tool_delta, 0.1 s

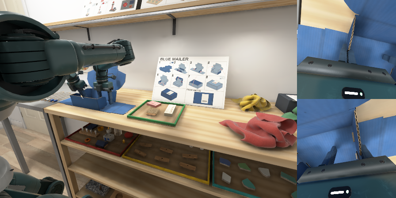R -271 297 817, 2 100 2, 91 -1 -42, 64. L -434 287 897, 17 91 37, 91 0 -42, 2. Base. Camera 321, -1 34 94, 100 3 0

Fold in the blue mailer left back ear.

R504508498500492500482 L494499512500495501498 B500500500
